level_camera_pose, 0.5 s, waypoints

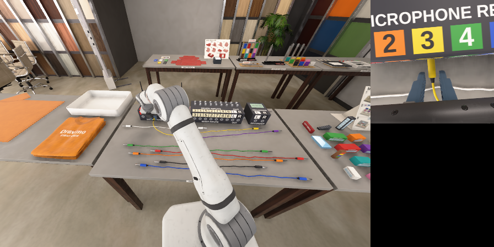R -231 583 687, 2 95 32, 100 -1 -5, 24. Base. Camera 1490, 0 68 73, 100 0 0
R442646422502595532600499495024 B500500500

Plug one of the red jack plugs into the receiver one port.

R446637409493594532597500523024
